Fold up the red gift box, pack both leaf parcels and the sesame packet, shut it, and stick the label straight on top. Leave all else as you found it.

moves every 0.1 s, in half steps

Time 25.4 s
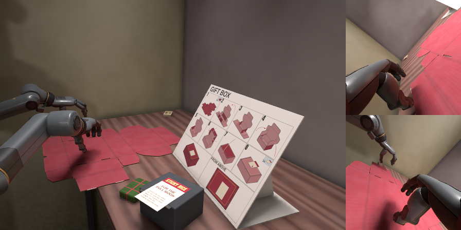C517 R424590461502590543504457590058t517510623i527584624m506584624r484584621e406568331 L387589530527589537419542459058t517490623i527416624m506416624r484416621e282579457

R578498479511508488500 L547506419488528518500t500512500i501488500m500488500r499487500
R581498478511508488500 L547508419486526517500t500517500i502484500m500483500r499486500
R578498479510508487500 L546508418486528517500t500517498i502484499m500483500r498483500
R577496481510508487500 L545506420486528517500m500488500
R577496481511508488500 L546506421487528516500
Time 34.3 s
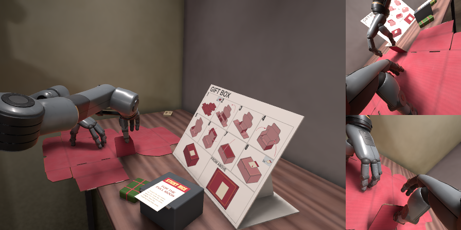C517 R459587474499597524493476597057t516510624i527584624m506584624r484584621e431536357 L417600477503600501401503510096t517511622i529394623m506393625r482393621e307576471

hold
hold
Lt502498500
hold
hold
Lt501497501m500504501
Lt501497501
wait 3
Lm500504502
R499500490502506501500 L496520503500500509500
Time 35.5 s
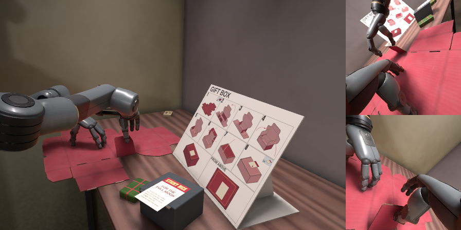C517 R459587474499597524494476597057t516510624i527584624m506584624r484584621e431536357 L417600477503600501401503510096t518510622i529394623m506393624r482393621e307576471

R483488456506516501500 L495496504499504506500
R460482432509524500500 L495478509500510504500
R429486438513524498500 L498474512503518502500t499502500m500504502
R405496452515522497500 L498480512503524502500t499504500m500498500
R395508462516522495500 L498490515503526502500t499505500m500497499
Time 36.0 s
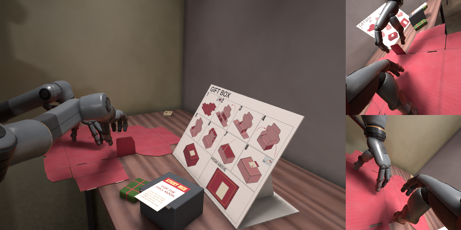C517 R446583460505594533511467594057t517510624i527584624m506584624r484584621e427544333 L416596479501600502403501523096t518510622i529394623m506396626r482393621e308574476

R398518466516522495500 L503496515503526502500m500497498
R398520466516522495500 L503498515505526503500
R400518465517522494500 L502498513505524503500
R399520464517522494500 L499500513503524502500
R400520465516522495500 L499498513504526500500
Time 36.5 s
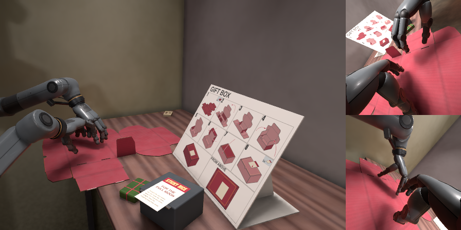C517 R418588451517587545527452583057t516510624i527584624m506584624r484584621e397571321 L416595483500600506411497545096t517513622i529394623m506393624r482393621e311569483

R399522464516522495500 L501498514504526500500
R402524466517522494500 L502498513503524502500
R407532469516522495500 L502500513503524502500
R424550476512518495500 L502502513503526502500
R453580485506510497500e341474522 L499506513503524502500
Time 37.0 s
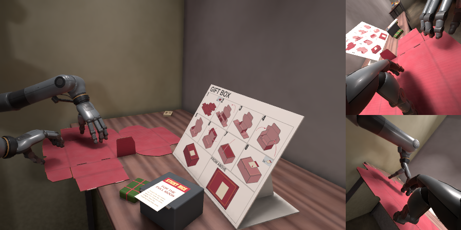C517 R395593443529580553539439569057t517510624i527584624m506584624r484584621e344577316 L417595487501600510423495564096t517513622i529394623m506393624r482393621e315565487

R485586498501502498500e415484530 L500514512503520502500
R511554509 L503526506
R530516516499498502500 L502532501
R535500519 L501534498
R531488517 L498534499
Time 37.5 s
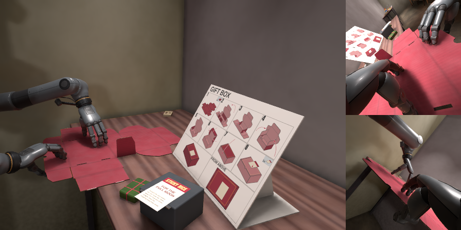C517 R396606445531579553539438568057t517510624i527584624m506584624r484584621e342578321 L417599488503599511431494572096t517513622i529394624m506395623r482393621e316564488

R524464515497502501500 L497534501m500498501
R519448511494506503500 Li500499500m500497502
R521444512489514508500 L499530502504500509500
R530446516484518512500
R536454522482520515500e544518561 Lm500497503
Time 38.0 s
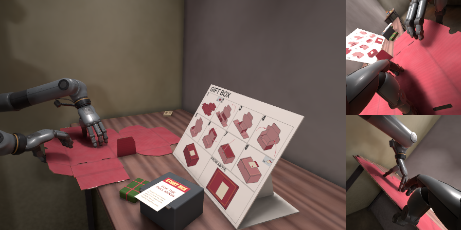C517 R401595448532582547546443568061t517506624i527584624m506584624r484584621e356582324 L417599488506599510431497572096t517513622i529394624m506395623r482393621e315565487

R545462527479522518500t500505499e559516576 Lm500496502
R553472532478520520500t501506499e580510583 Lm500496502
R556484536478516520500t501507499e593498579 Lm500495502
R562494537478512520500t501508500e599488573
R564506538480508519500e598478563 Lm500495501
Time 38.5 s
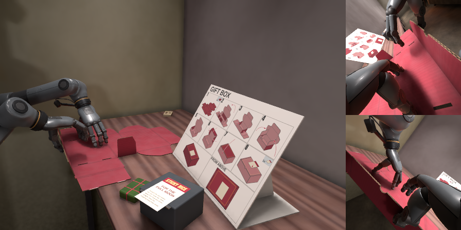C517 R414588454523595523566468567062t516506623i527584624m506584624r484584621e377582344 L417599488506599510431498572096t517513622i529395624m506394625r482393621e315564487

R562522537482510520500t502510501e590472552
R555532528484512516500t502511501e569474541 Lm500495500
R539532520491510509500e536484522 Lm500495500
R525526512499506502500t502510500
R520526509502506501500t503510500 Lm500495501
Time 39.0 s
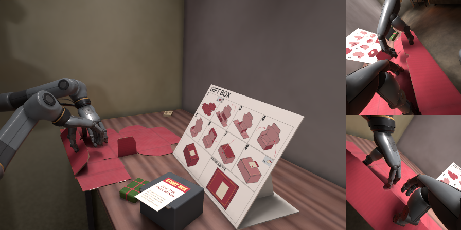C517 R424592460513599511574483565061t516506623i527584624m506584624r484584621e391577353 L417599489506599510431498572096t517513622i529395624m506393625r482393621e315564487

R520530509t503512500 L499532497m500495501
R517530507t503514500
R515528506501502498500t504517500
Rt504518500
Rt505519500 Lm500496500
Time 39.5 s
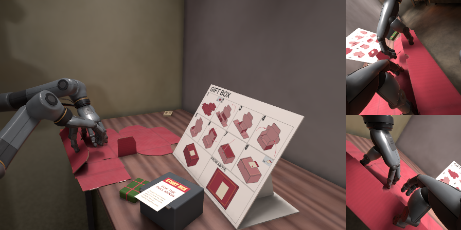C517 R425593460512599510576484564063t515504623i527584624m506584624r484584621e392577354 L417599489507599510430497572096t517513622i529395624m506393625r482393621e315565487

Rt505521500
Rt506522500
R514528503t506523500
R516534504t506524500
R519540503502498497500t506525499
R520542502t506525499
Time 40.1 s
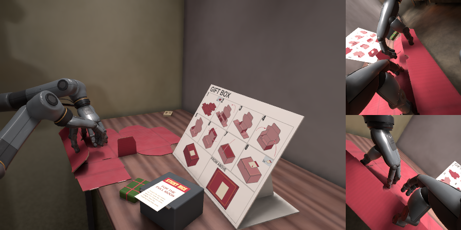C517 R425593460512599510575485565062t516505623i527584624m506584624r484584621e392577354 L417599489506599510430497571096t517513622i529395624m506392624r482393621e315565487

Rt506526499
Rt505527499
Rt505528498
Rt505528498 Lm500497500
Rt505529498 Li500498499e508506493
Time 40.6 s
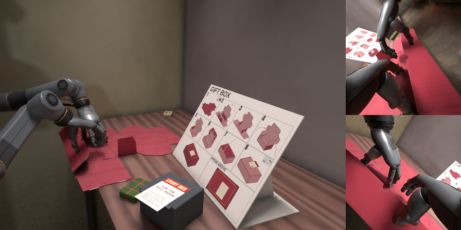C517 R425593460511599509575486565061t517506624i527584624m506584624r484584621e392577354 L417599489506599510430497571096t517513622i529394624m506392624r482393621e315565487

R519540506 Le514516478
Rt505530497 Lm500498501e521526462
Le527530451
Rt505531496 Le529530448
Rt505532496 Le529524448
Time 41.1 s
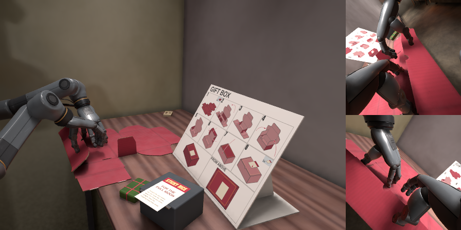C517 R425593460511599509575486565061t517506624i527584624m506584624r484584621e392577354 L417599489506599510430497571096t517513622i529395624m506392624r482393621e319571477

R520540504 L502532497i500497499
Rt505532496 Lm500499502e512504486
Li500496498
hold
Li500499500
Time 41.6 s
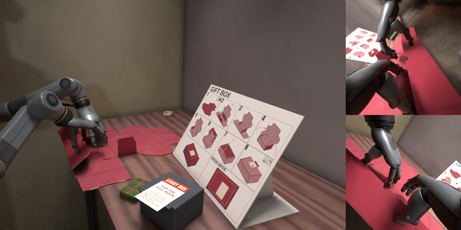C517 R425593460511599509575486565060t517508624i527584624m506584624r484584621e392577354 L417599489507599510430497571096t517513622i529394624m506392625r482393621e322573472

Li500499500
Lm500499501
Rt505532495 Li500501500
hold
hold
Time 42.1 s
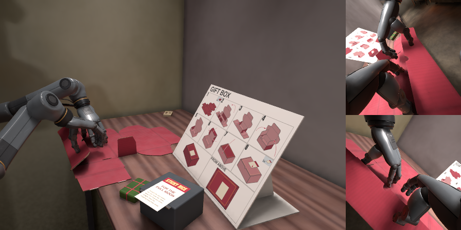C517 R425594460511599509575486565059t517508623i527584624m506584624r484584621e392577354 L417599488507599511429497571096t517513622i529397624m506393625r482393621e322573472

hold
Li500496499
hold
Li500496498
Rt505531495 Li500496499
hold
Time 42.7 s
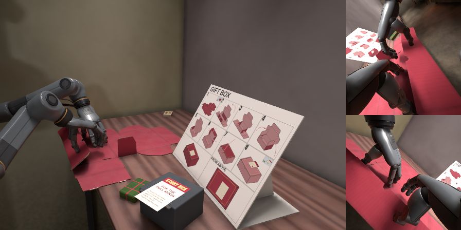C517 R425594460511599509575486565059t517508623i527584624m506584624r484584621e392577354 L417599489506599511429497571096t517513622i529394623m506392625r482393621e322573472

Rt504530496 Lm500500501
Li500499500
Rt504529496 Li500501501
Lm500500501
hold
Rt504528497
hold
hold
Rt504527497
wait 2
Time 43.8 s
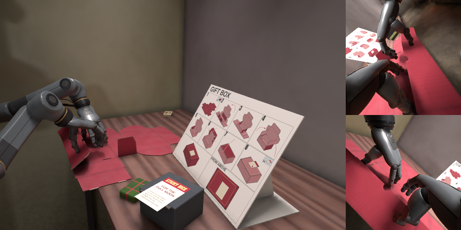C517 R425594460511599509575486565060t516507623i527584624m506584624r484584621e392577354 L417599488506599510430497571096t517513622i529393623m506393624r482393621e322573472

R496504491510496490500t502517499i499495500m500496500r500496500 Li500501501
R471474475512494486500t501511500i499494500m500495500r500495500
R453458460511496488500m500495500 Lm500500502
R442456443506502494500t499497500i500496500m500495500r500495500
R448462430498506503500t499502500i500499500m500499500e474510460
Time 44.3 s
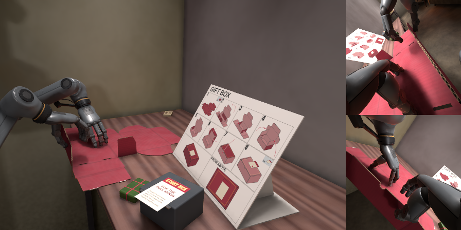C517 R413584449517597515573478565044t517517623i526577624m506578624r485578621e387580345 L417599488507599509431498572096t517513622i529395624m506394624r482393621e322573472

R458470424490510513500t500507499i500497500m500499500e477508471
R456484418487514516500t499500500i500499500m500499500e468508471 Lm500498502
R458498424488516514500t500504500i500496500m500497500
R474504451492510510500t500496501i500500501m500498500 Li500498499
hold
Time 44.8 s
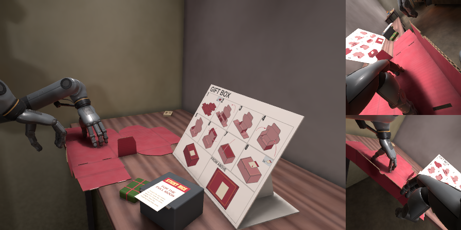C517 R403581431508600506581490558038t517520623i526575625m506575624r485576621e379582337 L417599488507599509431498572096t517513622i529396624m506394624r482393621e322573472

Ri500501500 Lm500497502
Li500497499
R505506498499504502500
R509524480501514498500 Li500496498
R514544462501524494500 Li500499499m500497501
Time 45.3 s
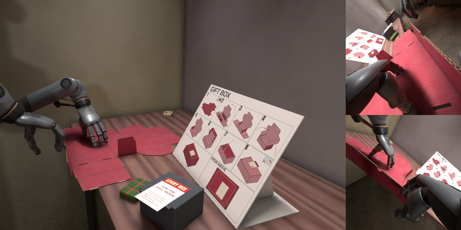C517 R404583430508599505583490555041t517518624i526575625m506575624r485576621e378582335 L417599489507599509431498572096t517513622i529394623m506393625r482393621e321573472

R520552456501530494500 Lm500497501
R523550455503530495500 Li500499500
R523552455504532493500 Li500497499
R526548462504530493500e481494464 Lm500496501
R544528486501518494500e506496490
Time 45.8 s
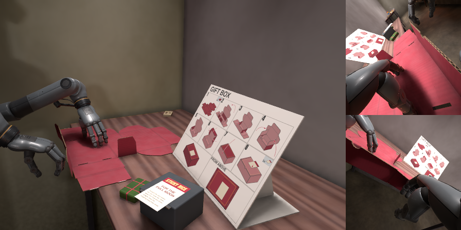C517 R410596417517598505595482527041t517518624i526575625m506575624r485576621e370580322 L417599489507599509431498572096t517513622i529394623m506393625r482393621e321573472

R563506514500506496500e525500516
R564496538499498502500e534504542
R556492552498496508500e537508557
R538490563497494514500i500501500 Lm500496500
R519488568495492518500
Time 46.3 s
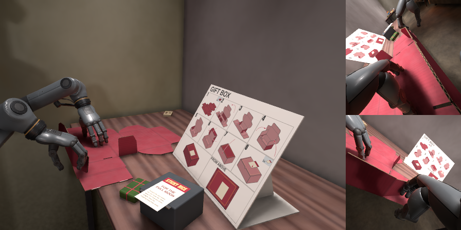C517 R423594427512599503595488528038t517518624i526569624m506575624r485576621e378581333 L418599489507599510430498572096t517513622i529393623m506393624r482393621e322573472

R496488573495484518500
R483492573493476517500i501510501 L497538498
R481500558495466513500i501513501 L494538499i500501500
R486506542498460508500i501515502
R490508535497458505500i502519502
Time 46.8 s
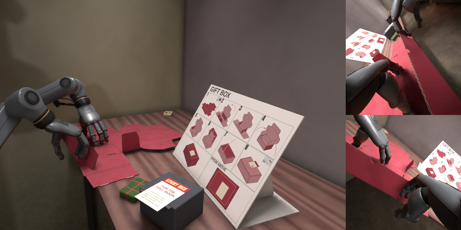C517 R418591438502600501587498550035t517518624i525567624m506572624r485576621e382581344 L418598489508599510429498571096t517513622i529394623m506392624r482393621e322573472

R495508529496458503500i502519502m500503501 L495540497m500497502
R499512527498456503500i502517500m500506501
R499514527497456505500i501515500m500509502
R499514527495456504500m500512502e533488491 L497544496m500499503
R501508514496458503500i500501500m500511502 L499534497
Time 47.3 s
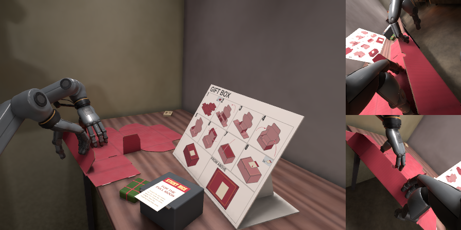C517 R417592442501600500566499575046t517518624i527586625m506574625r485575621e388579341 L417600489507599509430498571096t517513622i529394623m506387624r482393621e321574472

R500504509499460502500i499494500 Lm500504502
R500502504499462502500i499490500m500505500 L501530494i500501500m500505502
R500502504499462502500i499492500 Lm500506502
R497504505499462502500m500501500 L499530497m500506502
R496504507499462502500m500496500 Li500499500
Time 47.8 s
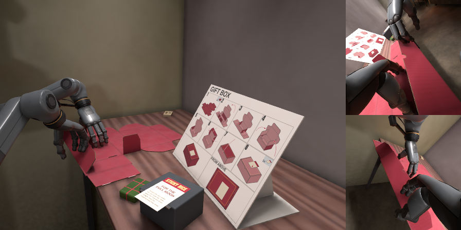C517 R415592443501600500532500595045t517518624i526576625m506581625r485575621e395576337 L418599488507599509430498572096t517513622i529395623m506391624r482393621e321573472

R496502507501462503500m500495500r500502500 Lm500506502
R494502506501462503500 L496530500
R494502506499466502500
R499502506500480500500 L493530501
Lm500505503
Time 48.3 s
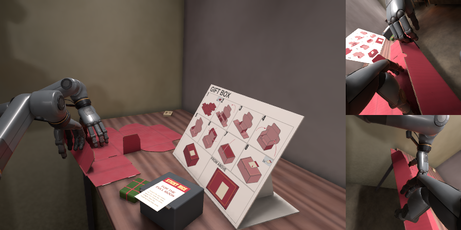C517 R413592444501600501505499600042t517518624i526576625m506577625r485576621e401572336 L418599488507599509430498572096t517513622i529394623m506392624r482393621e322573472

R503504502499498502500r500502500
R503502502499502502500 Lm500506503
R506502501499514502500
R509500500500524500500
R512498500500528500500 Lm500507503
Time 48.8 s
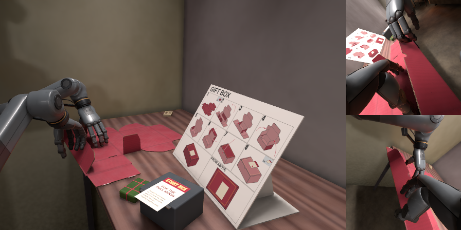C517 R414591444500600501516499599042t517518624i526576625m506577625r485577621e399573336 L418599488507599509430498572096t517513622i529394623m506391624r482393621e322573472

R512498500499530502500 Li500501500
R512500500497530501500 Li500502500m500508503
R511500501498530499500 Li500501501
R511500501500530500500 Li500499500
R510500499499528502500 Lm500509503
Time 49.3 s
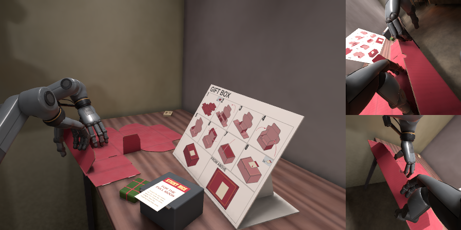C517 R416590444500600501543499590042t517518624i526576625m506577625r485577621e395576339 L418599488507599509430498572096t517513622i529395624m506391624r482393621e322573472

R507500499499518502500
hold
Rr500500501 Lm500510503
Rr500500501
R501504498500500500500r500499500
R490510472502506497500r500500499 Lm500510503
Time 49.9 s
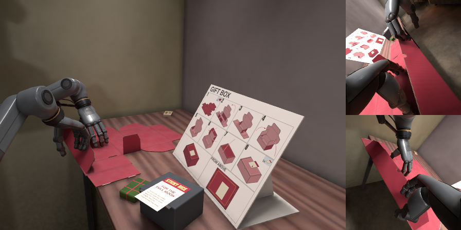C517 R416590443500600500548500588042t517518624i526576625m506577625r485576622e394577339 L418599488507599509430498572096t517513622i529394623m506392624r482393621e322573472

R482516446506514494500
R490518449509520489500 Lm500511503
R503518465510526485500
R508518477512528486500 Li500501500
R509518480512530486500 Li500502500
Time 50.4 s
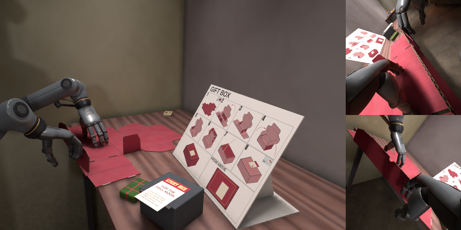C517 R414593432511599507562488578042t517518624i526576625m506576625r485576621e381579325 L418599488507599509430498572096t517513622i529394623m506392624r482393621e322573472

R510518478512530486500 Li500502500
R510518478512528486500 Li500503501
R510518478511528483500 Li499505502m500511504
R510518478511530483500 Li499507502
R511516481513530484500
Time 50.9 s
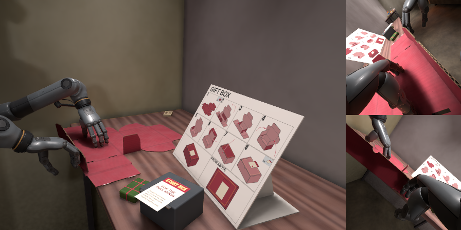C517 R417597425529595515578468553042t517518624i526576625m506576625r485576621e368579319 L418599488507599509430498572096t517513622i529398624m506393625r482393621e322573472

R511516481513530484500e467500489
R510518478510530485500 Li499505501
R511518481510526485500 Li499506502m500510502
R506512490508516490500 Li499507502
hold
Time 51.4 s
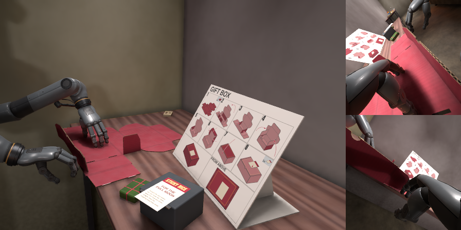C517 R419601420544588516583453531042t517518624i526576625m506576625r485576621e361579317 L418599488507599509430498572096t517513622i528400625m506393625r482393621e322573472

R503502502 Lm500509502
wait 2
Li499506501
Lm500508501
R501500503
hold
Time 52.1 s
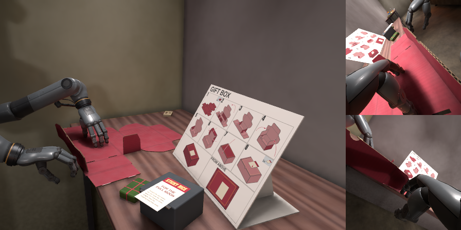C517 R419600420545588516583453530042t517518624i526576625m506576625r485576621e361579317 L418599488507599509430498572096t517513622i528400625m506394625r482393621e322573472

hold
hold
R523502513501500498500
R542500523502500497500 Li499507501
R546500532500498500500 Li499508502m500507501
R541498537498496503500
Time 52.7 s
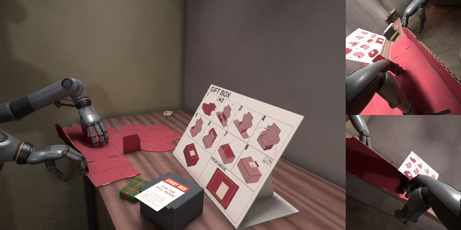C517 R426600424545587517582452530042t517518624i526576625m506576625r485576621e364581321 L418599488506599508430498572096t517513622i528400625m506394625r482393621e322573472

R533494543496496511500 L491532504i499509502
R523490545492496518500
R513492530495496513500
R505498512 Lm500506501
hold
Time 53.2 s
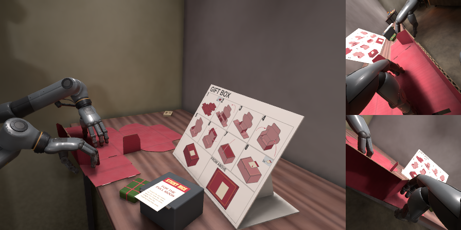C517 R430599432537592515585461534042t517518624i526576625m506576625r485576621e369583331 L418599488506599508430498572096t517513622i528400625m506394625r482393621e322573472

hold
hold
R500492521493498512500 Lm500505501
R497482535489498524500e520504555
R493476537489498528500e535500561
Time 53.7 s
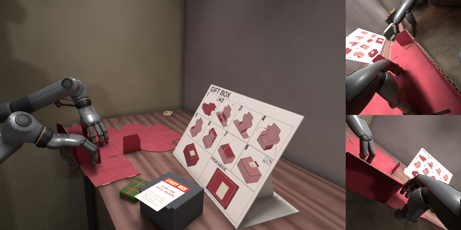C517 R429596435529595512588469536042t517518624i526576625m506576625r485576621e371583337 L418599488506599508430498572096t517513622i528400625m506394625r482393621e322573472

R491476532489498528500e546496553
R492476527487498527500e549492552 Lm500504501
R491478525488496525500e547488547
R487486527490484522500i500501500e549486527
R484498528492472514500i500501499e549484507
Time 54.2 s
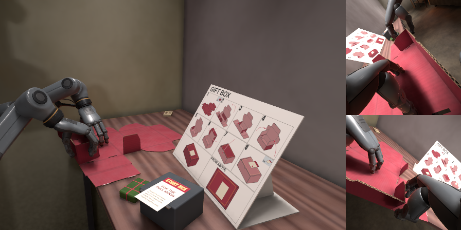C517 R425591442505600503590494543042t517518624i526576625m506576625r485576621e383581349 L418599488506599508430498572096t517513622i528400625m506394625r482393621e322573472

R487504523495468509500e537488495
R493504517497466505500
R496502516498464503500 Lm500504501
R497502514499464502500 Lm500503501
R496502511500464500500i500499501
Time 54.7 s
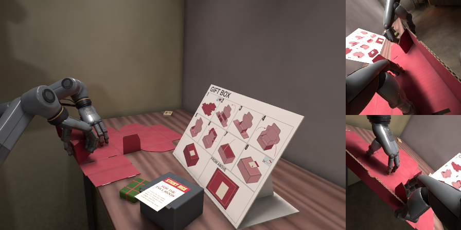C517 R422591446500600500572500569042t517518624i526576624m506576625r485576621e390578347 L418599488506599508430498572096t517513622i528400625m506394625r482393621e322573472

R497502510500464500500
R497502510500464500500
R497502510501466503500
R497502510501466503500
R497502510500464500500
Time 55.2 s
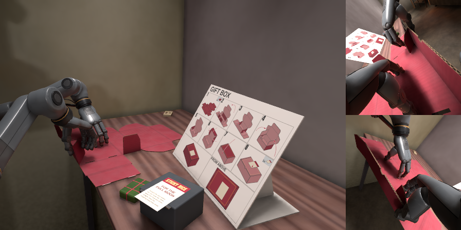C517 R421591448500600500545500589042t517517624i526575625m506576625r485576621e395576344 L418599488506599508430498572096t517513622i528400625m506394625r482393621e322573472

R496500507500464500500
R496500507500464500500 Lm500502502
R496500507500464500500t499501500
R495502504499466502500
R494500506499466502500 Lm500502501
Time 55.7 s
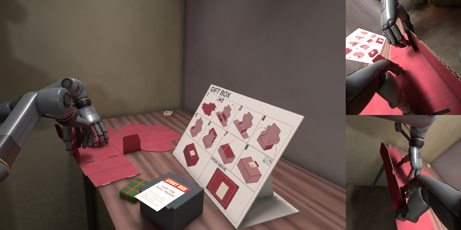C517 R419591449501600500513500599043t517517624i526576625m506576625r485576621e401573342 L418599488506599509430498572096t517513622i528400625m506393625r482393621e322573472

R496500507500466500500t499502499
R500502504500480500500
R501502503
Ri500500499
R501502503499500502500 Lm500501501
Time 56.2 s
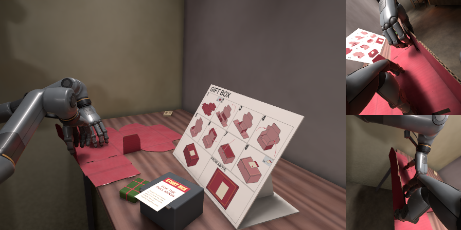C517 R418591449501600500498500600043t518517623i526576625m506576625r485576621e404571342 L418599488506599508430498572096t517513622i528400625m506393625r482393621e322573472

R503500502499510502500
R506498501499522502500t498503500
R509496500500528500500
R511498501500530500500
R511498501500530500500t499501500
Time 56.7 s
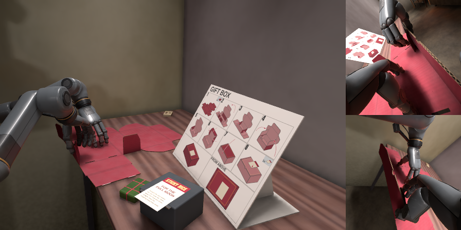C517 R419590449500600500520500598041t516519623i526576624m506576625r485576621e401573342 L418599488506599509430498572096t517513622i529399625m506393625r482393621e322573472

R511498501500530500500i500499501
R509498500500530500500 Lm500501501
R509498500497526501500
R506500501497516501500i500498500
Rt500500501
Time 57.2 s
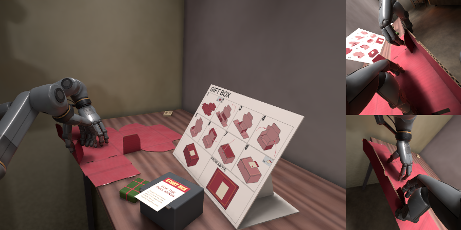C517 R421589448500600500541500591041t516519623i526576625m506576625r485576621e398575344 L418599488506599508430498572096t517513622i529399625m506393625r482393621e322573472

R503502502500500500500t500500501
Rt501500500
hold
hold
hold
R503504502 Lm500500501
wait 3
R509472496500512500500t500494500i501505500m500505500r500505500
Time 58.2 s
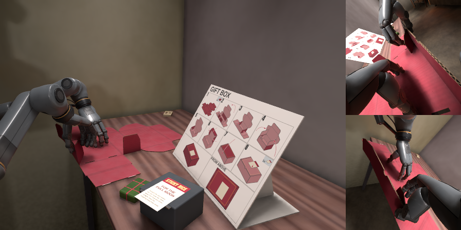C517 R421589448500600500541500591041t517518624i526575625m506576625r485576621e398575344 L418599488506599509430498572096t517513622i529399625m506393625r482393621e322573472

R518446485503524499500t500487499i501513499m500510499r499510500
R529450464510520494500t500485499i501515499m500510499r499510500
R538472443519508490500t500490500i501509500
R543488430524502486500t500498500i500502500m500503500
R544496428525498484500i500498500
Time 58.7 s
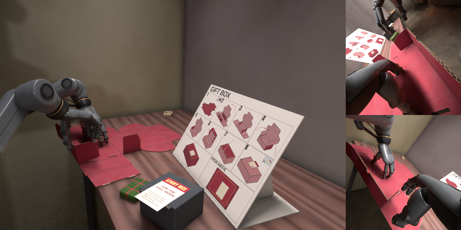C517 R430578434509598516551482584067t517504623i527589625m506587624r484587621e394576332 L418599488506599509430498572096t517513622i529399625m506393625r482393621e322573472

R542500432525496484500i500498500
R539500437524496486500 L494528499507502513500
R526502462515498490500 L493504484503502515500
R510502490 L492482466497504519500
L491478447489506519500
